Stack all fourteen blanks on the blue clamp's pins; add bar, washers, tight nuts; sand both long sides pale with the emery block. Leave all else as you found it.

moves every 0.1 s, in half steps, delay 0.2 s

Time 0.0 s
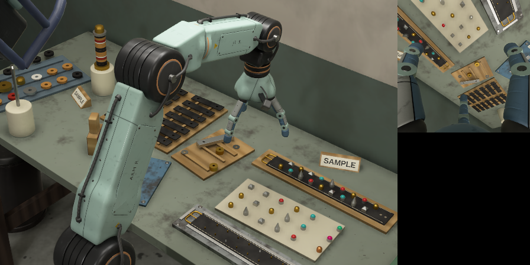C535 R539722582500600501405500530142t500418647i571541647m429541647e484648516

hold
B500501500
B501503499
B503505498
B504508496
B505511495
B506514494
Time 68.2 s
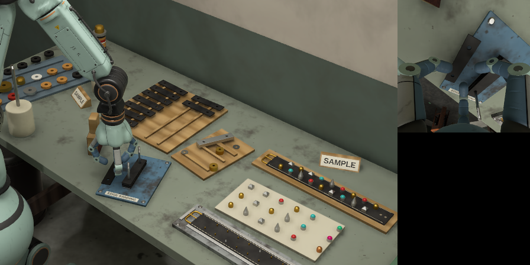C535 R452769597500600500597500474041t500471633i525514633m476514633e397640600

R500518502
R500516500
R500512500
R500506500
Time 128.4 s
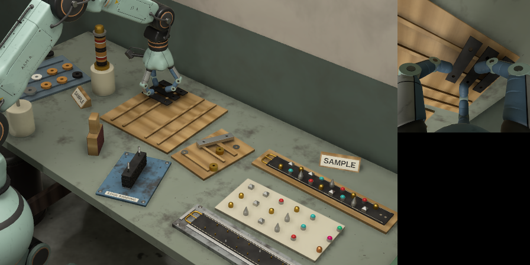C535 R475767690500600499564500577041t500471633i524514632m475514632e419667635

hold
R500512500
R502522498
R502524498
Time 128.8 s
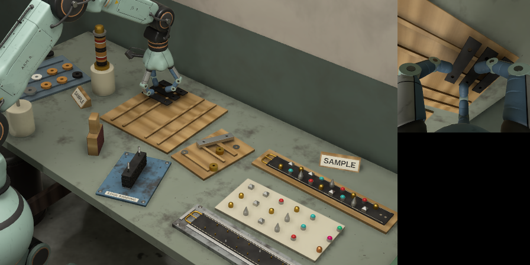C535 R475767690500600500564500576041t500471633i524514632m475514632e419667635

R500518500
R498514500
R498510498
R494506493
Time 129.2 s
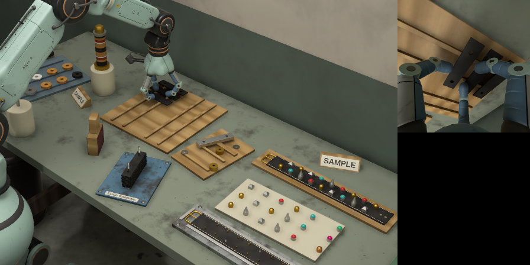C535 R476771689500600500565500576041t500471633i524514632m475514632e420669636

R489504488t500506500i495497501m505497501
R494506493i492495501m509495501
R500504500i496497500m504498500
R503506504t500499500i500499500m505497500
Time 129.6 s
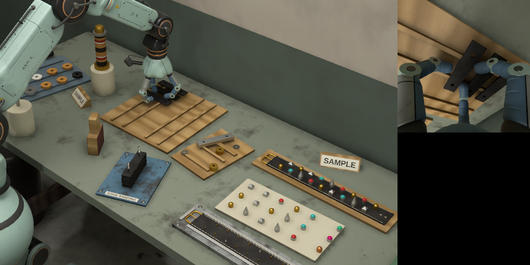C535 R474772688500600500565500576039t500472633i524514633m476514632e420668636

Rt500501498i498498498m501498498
Rt500503498i496497498m504497498
R500504500i495497498m503497498
R500502500
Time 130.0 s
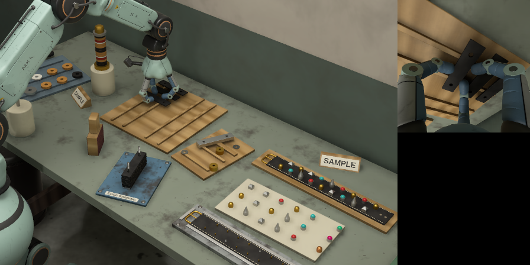C535 R475773688500600500565500576031t500474633i519511632m482511632e420668636

R500494500i498497499
R500484500
R499460496500502500500t500506498i498496498m503496498
R500438488500504500500
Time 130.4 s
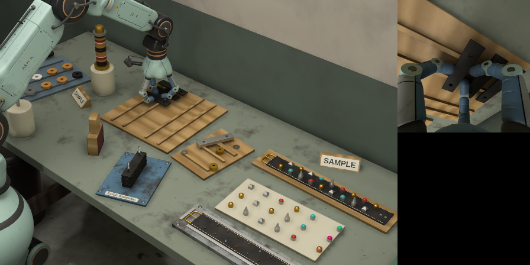C535 R474772688500600500565500576027t500474633i516511631m484511631e420668635

R498434460500514500500
R496444429500526500500i496496498m503497498
R494464409500532500500
R492480400498536500500
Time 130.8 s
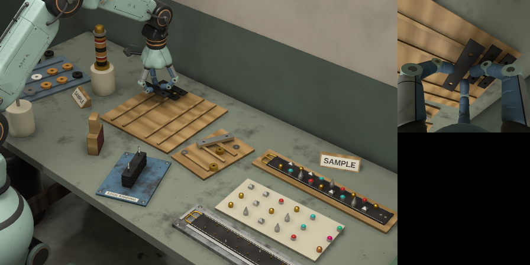C535 R474761684500600500568500573026t500474633i516510631m485510631e417662631

R491488398498538500500
R492488400500536500500i500496500
R491488398498536500500
R491488396498536500500i500496499m500496500
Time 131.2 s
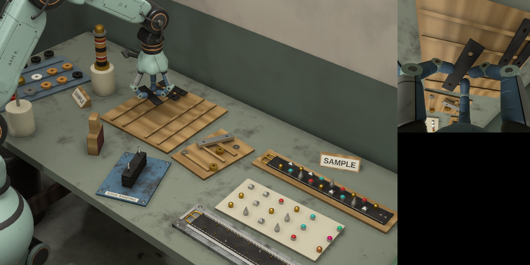C535 R473756663500600500585499553024t500474633i513510631m487510630e411652619

R491490398498536500500
R493490397498538500500
R493490395498538500500i499497499m501497499
R493492395498536500500
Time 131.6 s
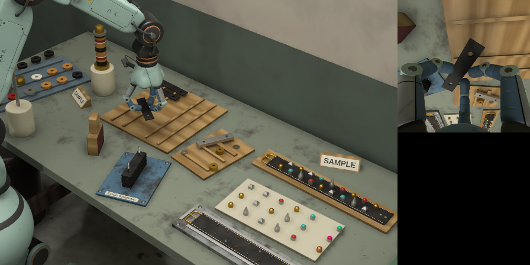C535 R471753638500600500597499524023t500474634i513510631m487510631e403644608

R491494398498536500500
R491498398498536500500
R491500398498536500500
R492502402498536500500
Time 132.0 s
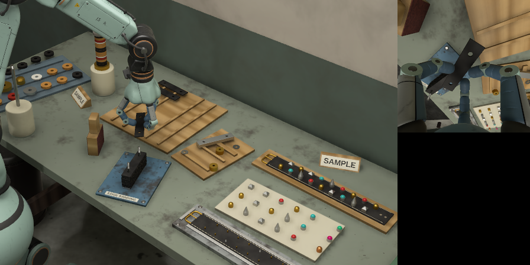C535 R469752616500600500600500497023t500474634i513510631m487510631e398641602

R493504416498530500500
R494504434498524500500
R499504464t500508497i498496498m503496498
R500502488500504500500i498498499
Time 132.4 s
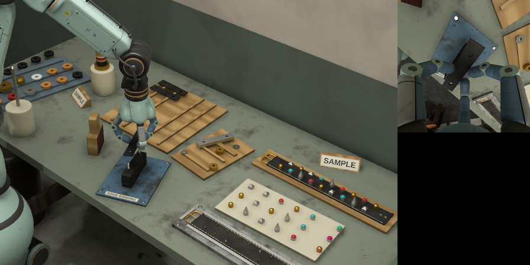C535 R467752598500600500597500475023t500475633i513510631m487510631e396640599

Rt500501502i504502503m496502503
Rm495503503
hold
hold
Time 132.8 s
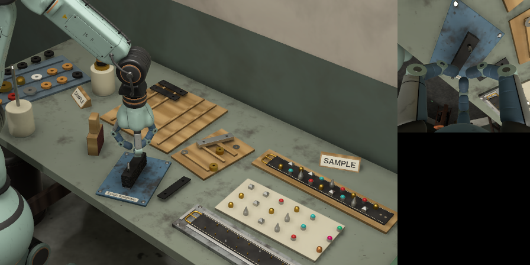C535 R467753593500600500595500469014t500482631i512507630m489507630e397640599

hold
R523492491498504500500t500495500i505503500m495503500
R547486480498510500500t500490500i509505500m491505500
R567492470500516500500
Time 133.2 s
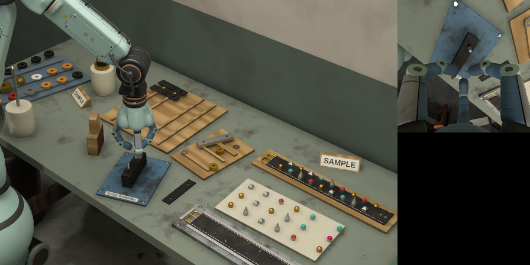C535 R467753593500600500595500469021t500481633i516509633m484509632e397640599

R581502465500520500500
R583522465500524500500
R577540466500524500500
R560562473500522498500
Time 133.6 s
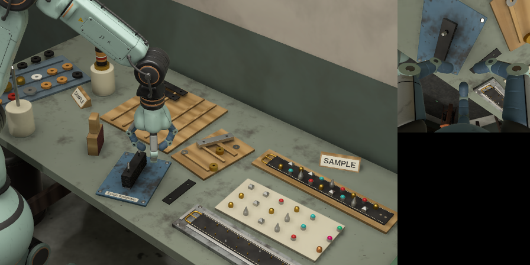C535 R480751587499600500591500459040t500472633i524514633m476514632e407643597

R543578481500522498500
R530572488500518498500
R521554492500512498500
R509528496500506498500
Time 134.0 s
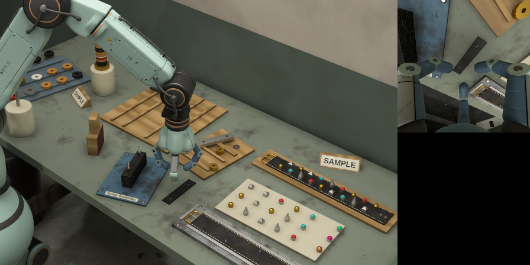C535 R494763581499600500583501444041t500471633i524514633m475514632e424652594

R502510500
hold
hold
R500512500
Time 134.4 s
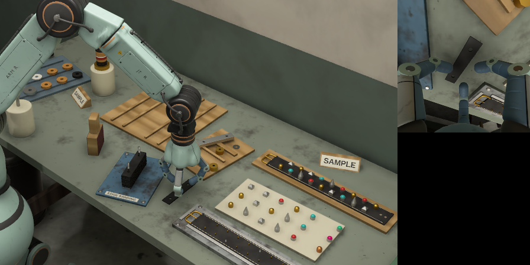C535 R497770580500600500579500439041t500471633i524514633m475514632e429656593

R502522498500502500500
R502524500
R500518500
R500514500
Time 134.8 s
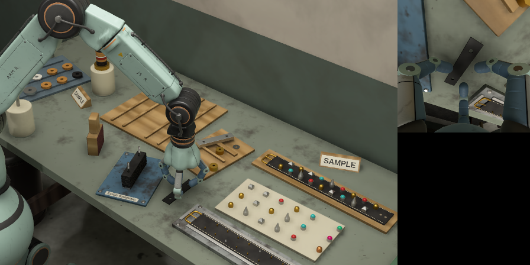C535 R497773580500600500579500439041t500471633i524514633m475514632e430657593

R500512500
R500508500
hold
Rt500507500i496498500m505497500
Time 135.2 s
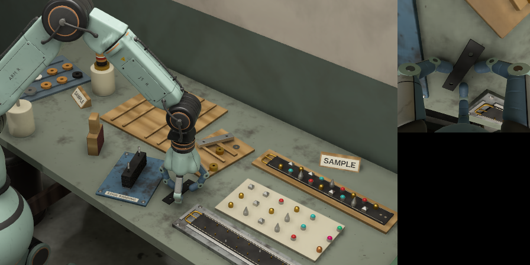C535 R497776580500600500579500438041t500471633i524514633m475514632e432658593

Rm509495500
Ri496498500m504498500
Rt500499500i496497500m499500500
Ri496497500
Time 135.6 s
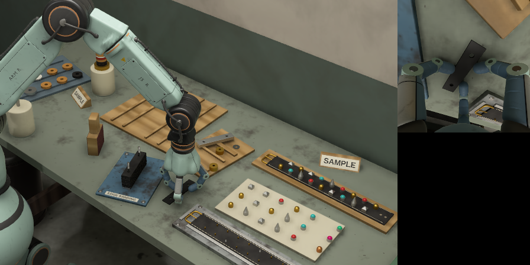C535 R497777580500600500579500438034t500476633i522513633m479513633e432659593

Ri496497500
Rt500501499i499499499m502498499
Rt500504498i498498498m506497498
Ri498498497m506497497
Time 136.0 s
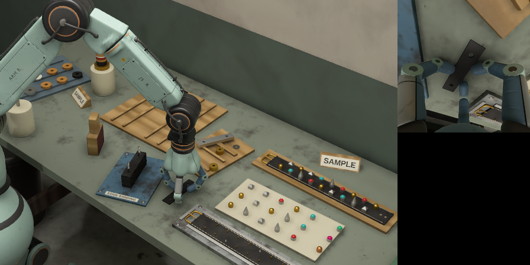C535 R497777580500600500579500438033t500474633i518511633m478512633e432659593

Rt500505498i497497498
Rm502496499
Rt500505498i498496498m501496499
hold
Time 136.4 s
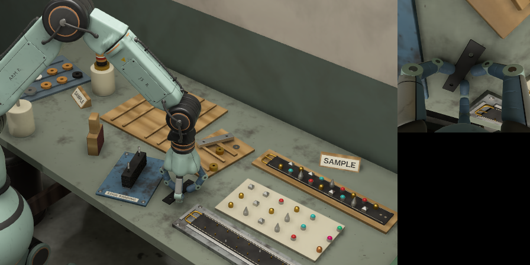C535 R497777580500600500579500438029t500475632i517512632m483512631e432659593

R500500500
R500494500
R500484500
R500464500i499495499m501495499
R500444500
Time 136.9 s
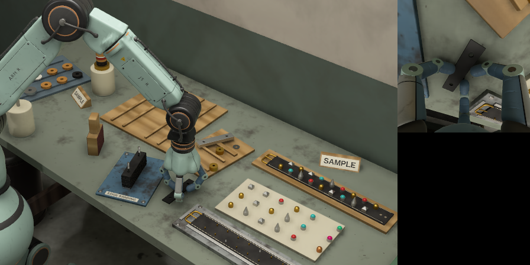C535 R497776580500600500579500438028t500475633i516511631m483511631e432658593

R498424500500498500500i497497498m503497498
R493414504500496500500
R472420514500490500500
R452436522500482500500
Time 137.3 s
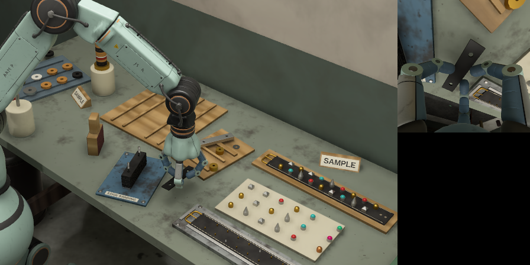C535 R497762580500600500579500439027t500475633i516511631m483511631e426654593

R431460531500474502500
R420484537500468502500
R418498537500470500500
R421502535500472502500
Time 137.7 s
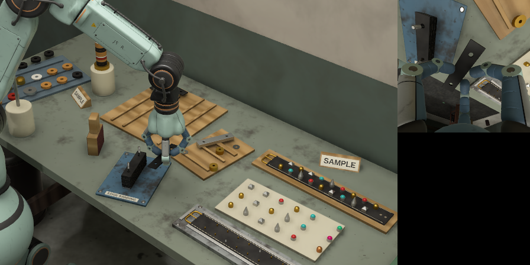C535 R485751586500600500588500452026t500475633i514511630m485511631e412646596

R434508528500480502500
R453512518500490502500
R473508510500496502500
hold
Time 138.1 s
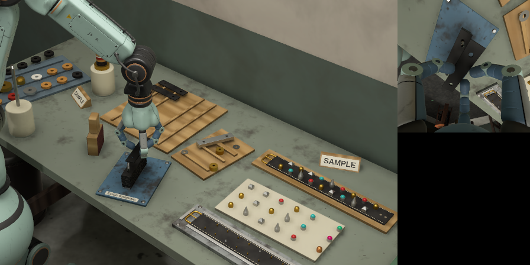C535 R468752592500600500595500469026t500475633i514511630m485511631e397640599

hold
hold
hold
R500506500
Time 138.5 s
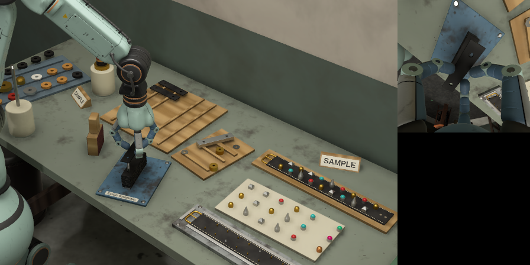C535 R467752593500600500595500469026t500475633i514511630m485511631e397640599

R500514500
R502514502
R502510502
R500510500
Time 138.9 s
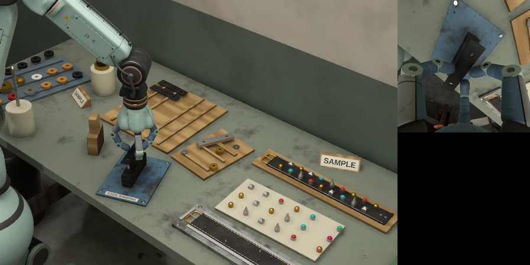C535 R467754593500600500595500469026t500475633i514511630m485511631e398640599

R498514500
R500522500
R500530500i500497499
R500530500t500503498i502498500m498499500
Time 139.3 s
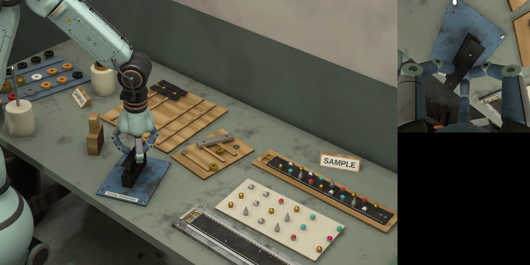C535 R467757593500600500595500469026t500475633i514511630m485511631e400641599

R500524500t500499499i507501501m494501501
R500512500t500497500i510503502m491503502
Rt500496501i509503502m491503502
R500500500t500497500m495503501
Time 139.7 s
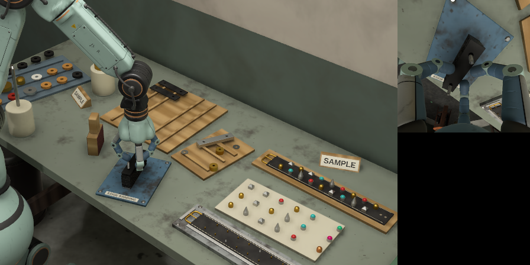C535 R467763593499600500595500469030t500474632i518511631m482511631e403642599

hold
R500496500
R500468500
R501442504500498500500
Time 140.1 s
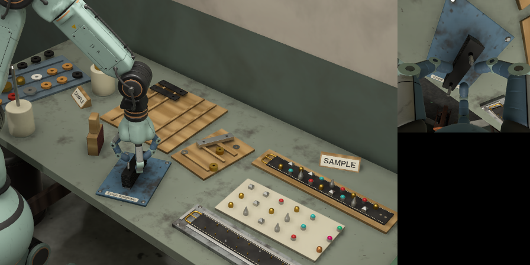C535 R467763593500600500595500469042t500471632i525514632m475515632e404642599

R505440532500490500500
R509458563500480500500
R512478589500472500500
R515496601500468500500
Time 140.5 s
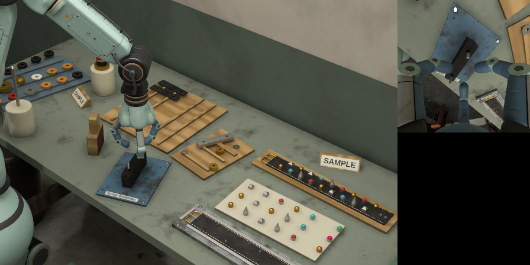C535 R468751600500600500597500477042t500471632i525514632m475515633e397640600

R516506605500468500500
R516508607502466500500
R514508607502466500500
R514510605502468502500
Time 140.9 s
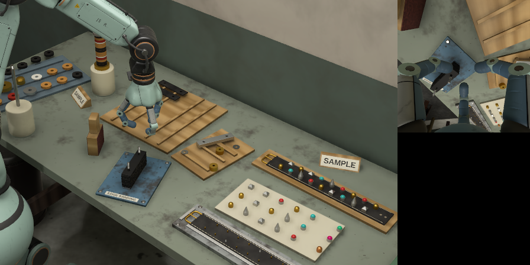C535 R471751619500600499600500497042t500471632i525514632m475515633e399642603

R515512603502468500500
R515512603502466500500
R514512605502466500500
R514512607502468500500
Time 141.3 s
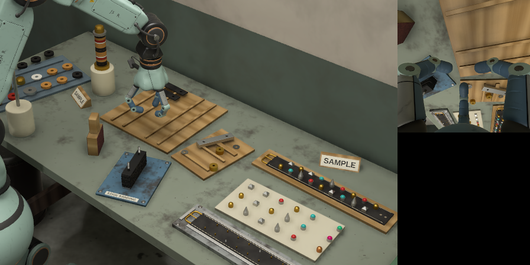C535 R474753645500600499597500526042t500471632i525514632m475515633e408647612

R516512607502466500500
R516512605502466500500
R515514603502468500500
R513518602502468500500
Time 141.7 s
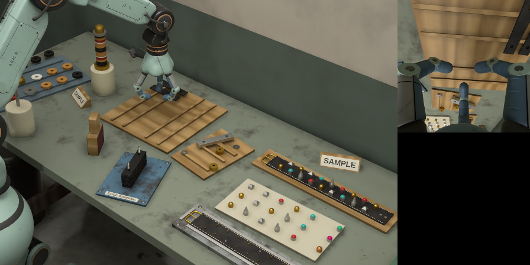C535 R477756668500600499587500549042t500471632i525514632m475515633e415656623

R512526600502466500500
R513532593502466500500
R511538573502472500500
R507540552502478500500
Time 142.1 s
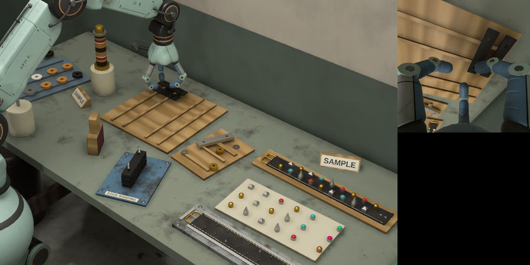C535 R480760688500600499574500567042t500471632i525514632m475515633e419665632

R503526526502488500500
hold
hold
R500500498500500500500
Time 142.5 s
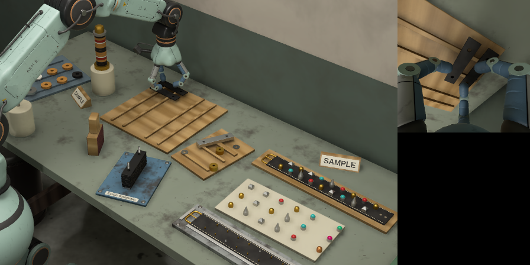C535 R481767697500600500565500576042t500471632i525514632m475515633e423675640

hold
R500502500
R502510500
R502522498
R502524498
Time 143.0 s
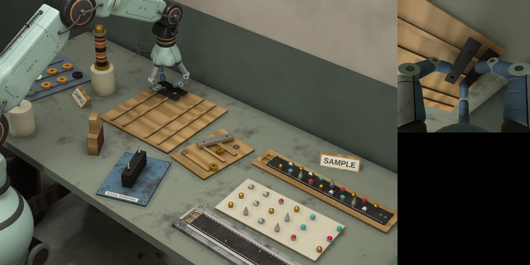C535 R481767697500600500565500576042t500471632i525514632m475515633e423675640

R502518500
R500514500
R498510498
R494504493
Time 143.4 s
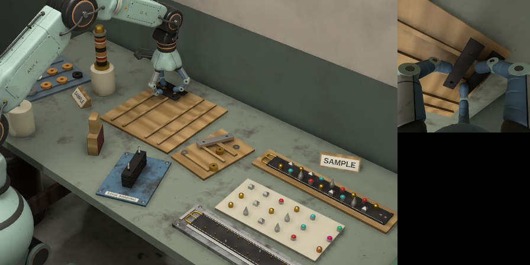C535 R481771697500600500565500576042t500471632i525514632m475515633e424676640

R492504489t500506500i495497500m504497500
R495506495i491495500m509495500
R500508502t500506500i496498500m506496500
R503506504t500499500i500501500
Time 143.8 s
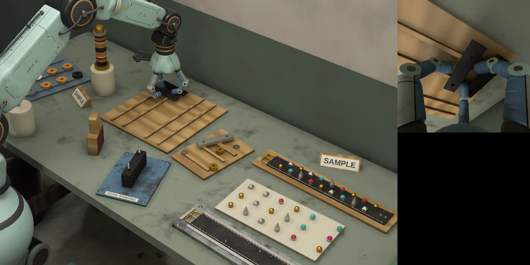C535 R480773695500600500565500576037t500474632i523513632m477513632e424676640

Ri499499500m500499500
Rt500502498i496497498m503497498
Ri495497498
Rt500504499m504497498
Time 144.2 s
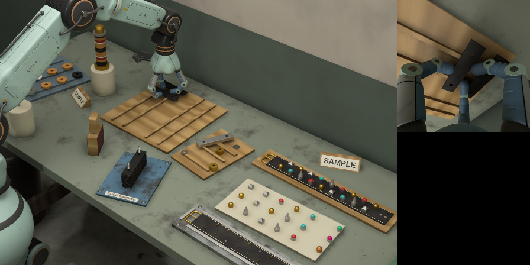C535 R481773696500600500565500576031t500474632i519512632m482511632e424676640

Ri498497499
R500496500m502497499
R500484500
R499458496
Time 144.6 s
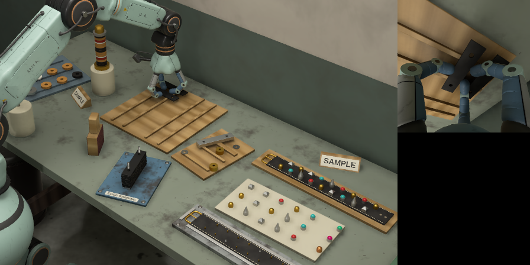C535 R480773696500600500565500576028t500475632i517511631m484511631e424676640

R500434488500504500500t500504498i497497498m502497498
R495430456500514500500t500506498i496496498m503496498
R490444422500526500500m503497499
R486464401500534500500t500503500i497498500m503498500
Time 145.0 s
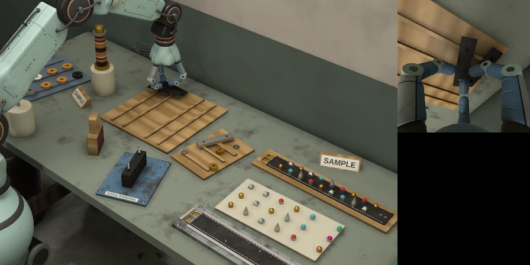C535 R480761692500600500568500573021t500478631i514508630m486508630e421669636

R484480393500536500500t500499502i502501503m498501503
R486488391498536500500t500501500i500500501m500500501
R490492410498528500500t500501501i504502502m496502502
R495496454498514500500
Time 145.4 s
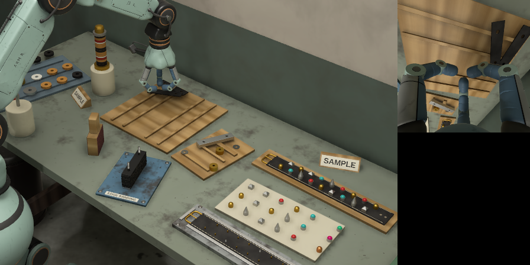C535 R477756672501600501583499556017t500480632i513508631m487507631e416658626

hold
Rm499501501
R501500506500496500500t500492501i508505501m492505501
R501502526500484500500t500490500i509505500m491505500
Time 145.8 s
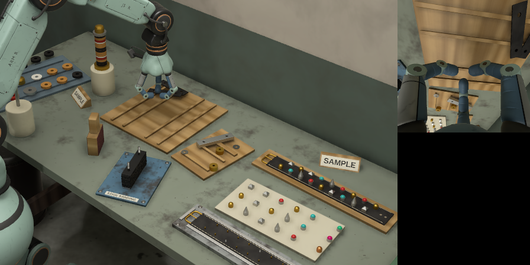C535 R476755663501600500588500548021t500481632i516509632m484509632e413653620

R504506550500472498500t500491500
R505510562500464498500t500496500i504502500
R504510560498464500500
R504510558500464498500m499501500
